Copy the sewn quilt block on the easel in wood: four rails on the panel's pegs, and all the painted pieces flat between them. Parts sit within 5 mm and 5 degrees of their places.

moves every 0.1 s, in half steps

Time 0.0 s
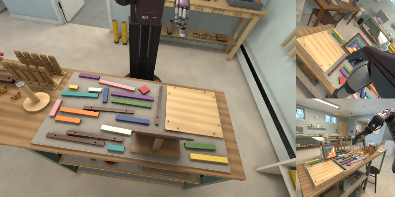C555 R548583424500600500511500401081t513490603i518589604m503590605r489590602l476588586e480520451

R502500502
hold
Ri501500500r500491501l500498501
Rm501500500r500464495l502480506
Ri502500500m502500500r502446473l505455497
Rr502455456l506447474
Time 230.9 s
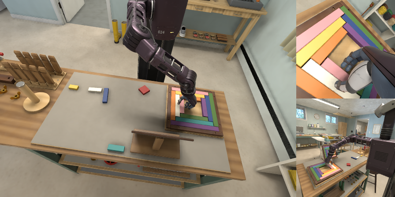C555 R563655353470595503595530490030t513517605i520560605m505560605r492534555l482533550e498580375

R494458502497500468500i500501501m500501501e440486501
R476458504497500468500
R450472507498498478500
R418486511498496488500
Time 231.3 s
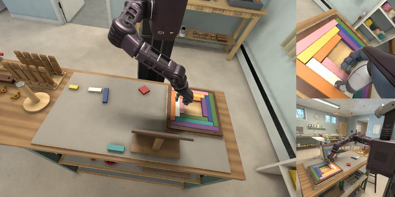C555 R557649353488599501599513490031t513517605i520561606m505561606r492534555l482533550e484578376

R390494516500494492500
R370496520500494494500e375502540
R366500520500492494500e375510552
R366504518500492494500e381516562
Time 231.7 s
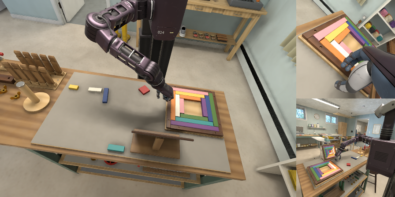C555 R531648356493600500600507495031t513517605i520561606m505561606r492534555l483533550e460579383

R368506518500492494500e389524570
R366506520502494494500e397528578
R366506520502494494500e407526582
R366506518500492494500e421520583
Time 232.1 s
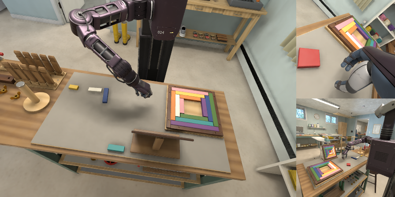C555 R505650360498600500600502499031t513517605i520561606m505561606r492534555l483533550e439584398

R366506516500492494500e435514579
R370508518500492496500e447512575
R368510518500494500500e457510569
R372510516500494502500e467506557
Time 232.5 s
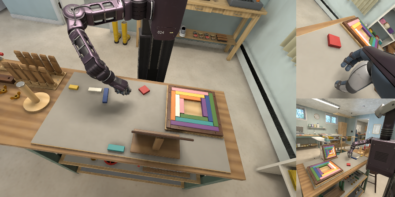C555 R478652363501600500600499504031t513517605i520561606m505561606r492534555l482533550e428586414

R380514516502494502500
R400514512500494500500
R424514509
R454508505500496502500
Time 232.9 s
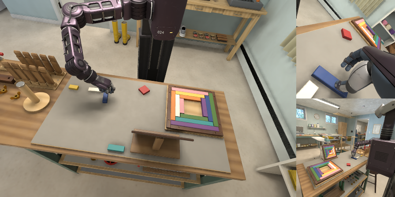C555 R459654365501600500600499507031t513517605i520561606m505561606r492534555l483533550e424588421

R480504504
hold
hold
R502512498
R502526496
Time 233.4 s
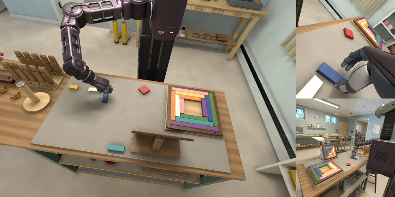C555 R458655365500600500600500508031t513517605i520561606m505561606r492534555l482533550e424588421

R502534498500502502500
R504530500
R502522500
R502512500
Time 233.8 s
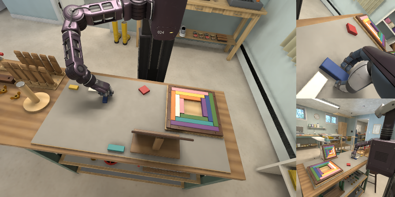C555 R458661365499600500600501507031t513517605i520561606m505561606r492534555l483533550e425590419

R502506500
hold
hold
Rt500505500i500493500m500494500
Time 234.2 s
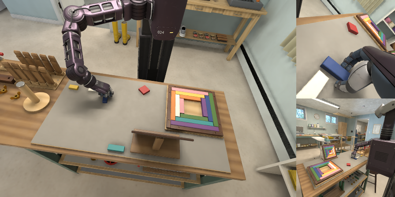C555 R458662365499600500600501507031t513517605i520561606m505561606r492534555l482533550e425590419

R502498502
Rt500505500i500493500m500494500
Rt500505500i500493500m500494500
Rt500500499i500498500m500494500
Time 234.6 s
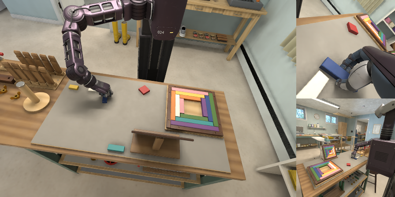C555 R458662365499600500600501507021t513521605i520554606m505554606r492534555l483533550e425590419

Rt500505499i499496499m500497499
Rt501513496i499494497m500496497r500500498l500500498
Rt502521494i499491497m500494496
R502496500m500493496r500500497
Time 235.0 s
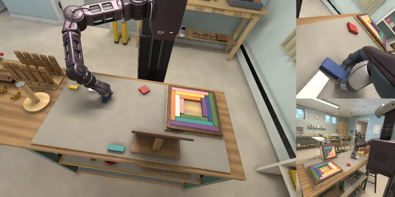C555 R458662365499600500600501507019t513522604i520553606m506554605r492534554l482533548e425590419

R502484500i498491497m499492497l500500498
R504468500i498490497r500500498
R508452500r500500498l501500498
R512446500r500500498l501501498
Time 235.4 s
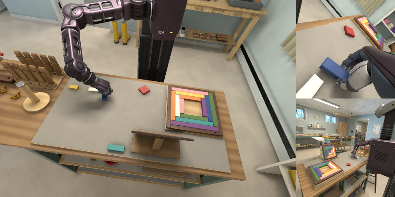C555 R459656365499600500600501507019t513522604i520553606m505554605r492534551l483533546e425589420

R510460500
Rr500500498l500500498
hold
hold
Rr499501498l500501499
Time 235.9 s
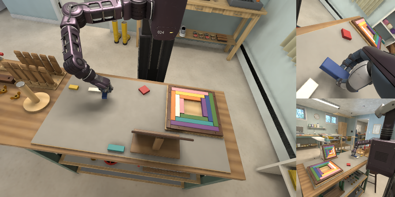C555 R459652365499600500600501507019t513522604i520553606m505554605r492534549l482533544e424588421

R508498500500502500500
R534494495502512502500
R564488489502526504500e502490490
R596484482502540508500e506486482
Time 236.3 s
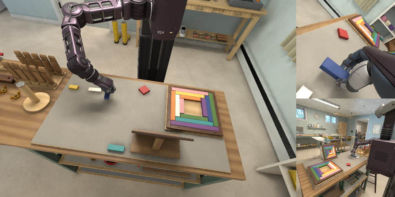C555 R465651364498600501600502499019t513522604i520553606m505554605r491534548l482534543e424587420

R616484478504548508500e515486468
R624488474504550506500e525488456
R620492472504550504500e533482445
R612494474502548502500
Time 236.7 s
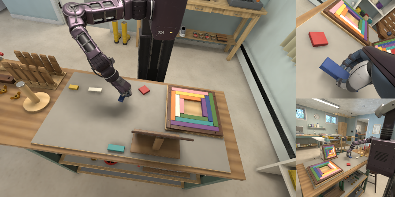C555 R487649359494600505594507467019t513522604i520553606m505554605r491534548l482534543e429584412

R608496476502546502500
R604496476502544500500
R602498478502542500500
R604500478500544500500
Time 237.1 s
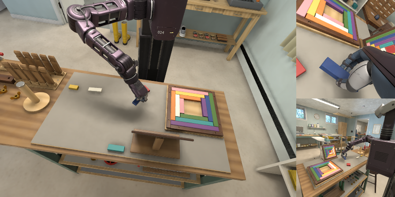C555 R508648354495600508580509441019t513522604i520553606m505554605r491534548l482534543e439581399

R608502480500546500500
R616502480500552498500
R626502480498556498500e609514430
R630504484496558498500e619518436
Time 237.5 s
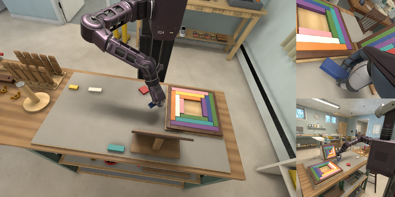C555 R531649350498600510557509418019t513522604i520553606m505554605r491535548l482534543e457582385

R632504488494560498500e635522442
R634506494492562498500e649524455
R634508500492560500500e663510467
R628514506492558500500e670500485
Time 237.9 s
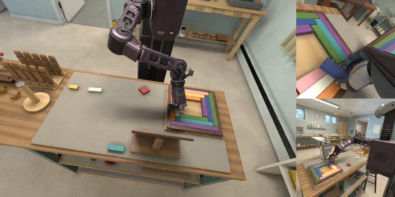C555 R557651348502600506520505402019t513522604i520553606m505554605r491535548l482534543e487586375

R614510508492552502500e660496503
R592510510492542502500
R566508509494530502500
R534504505496516500500e540522511
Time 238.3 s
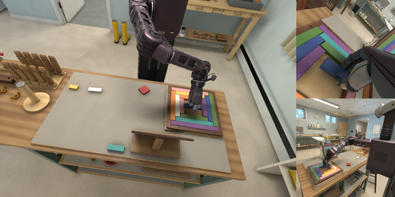C555 R576653349501600501490501400019t513522604i520553606m505554605r491535548l482534543e513587377

hold
hold
hold
hold
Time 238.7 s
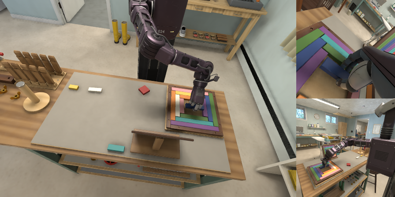C555 R577653349502600500488500401019t513522604i520553606m505554605r491535548l482534543e514589377

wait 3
R500500502
hold
hold
R500504506
R500510508498502500500
R500518508
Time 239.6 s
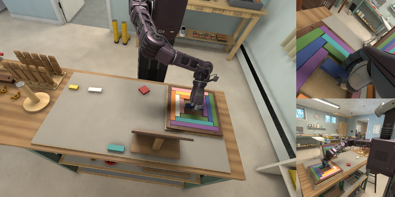C555 R577654349502600499487500401019t513522604i520553606m505554605r491535548l482534543e514589377

R500524504
R500524502e498524502
R500518502t501514497i499492498m500494498r500501500e496524502
Rt500505499i500497499m500498499
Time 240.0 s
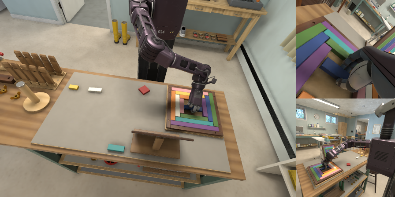C555 R577659349502600499487499401019t513522604i520553606m505554605r491535548l482534543e514593378

Rt500499500i500501500m500501500r500499500
R502500502t500497500i500503500m500503500r500499500
Rt500495500i500505500m500505500
Rt500494500i500509500m500507500r500500502l500499502
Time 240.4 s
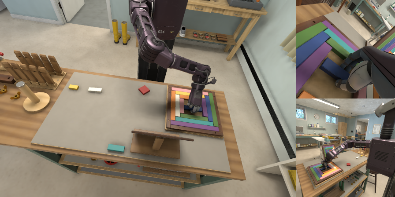C555 R577659350502600499487499401025t512519604i520556606m505557605r492534548l482534543e514594378

Rt500497500i500506500m500505500r500500505l500499504
Rt501500500r500500504
R500498502498500500500t500501500
R502496504486498502500r500500502l500500501e512480500
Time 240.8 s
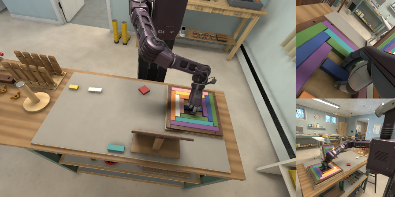C555 R577659350502600499487499401033t513517604i520562606m505562605r492534552l482533547e514594378

R502494504470498505500l500500501e530462505
R502492502460496507500r500500502l500500501e548448511
R502492494460496507500r500500502l500500501e556450517
R500494484468498505500l500500501e546470513
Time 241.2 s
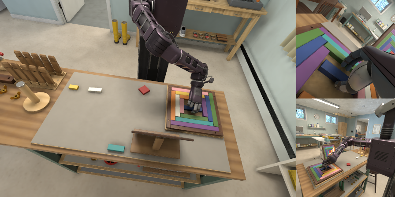C555 R577658348498597476490476403033t512517604i520562606m505562605r492534554l482533548e522585380

R498496476476500504500l500500501
R495496470r500500501
R495496470
R496500480l501500501e490514496
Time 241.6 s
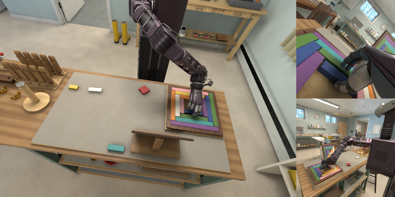C555 R576657343497594466490466407033t512517604i520562606m505562605r492534555l482533549e524585381

R500500490e488518496
hold
hold
hold
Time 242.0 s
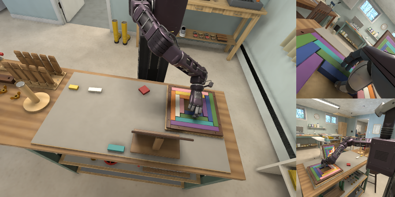C555 R576657341497594466490466406033t512516605i520562606m505562605r492534556l482533550e523587380

R500500508t500501500
R500498512
R502490510504500500500
R502478506512500500500
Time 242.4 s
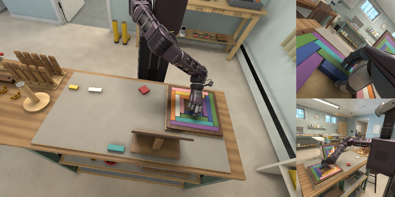C555 R576656342497595468490468406032t512517605i520562606m505562605r492534556l482533550e523587380

R502464500526500498500
R494454494536502497500i500499500
R468462489530508497500e438498481
R436476487516514496500
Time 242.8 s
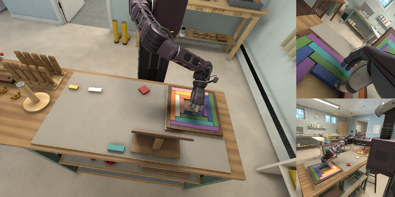C555 R573649342498599487487487402032t512517605i520561606m505562605r492534556l482533550e516582378

R400488484508522498500
R378486482508526498500e436412497
R366484482510528496500e432406501
R362480480510528496500e410432504
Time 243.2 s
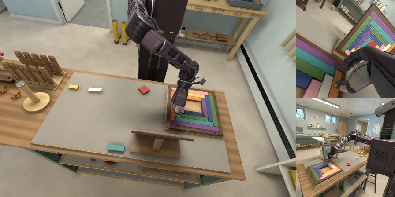C555 R549646338499600493470493405032t512517605i520561606m505562605r492534556l482533550e501572376

R362484480510522496500e390472506
R360484478510518498500e388478514
R362482476510514498500e388482522
R368484474510508498500e388496528
